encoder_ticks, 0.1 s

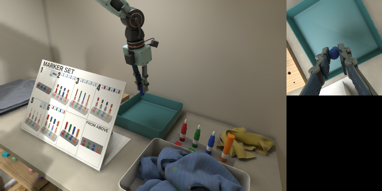R joints -8 41 -32 89 32 42 -22, 633 -150 183, 26 -6 -96, -25 -97 0, 20. Torso joints 394. Base. Camera -10 -490 494, 80 41 -44, 49 -87 6
1961,2519,1686,3062,2408,2528,1800,20,394,0,0,2048

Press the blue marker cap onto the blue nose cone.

2024,2523,1689,3049,2418,2540,1755,11,395,0,0,2048
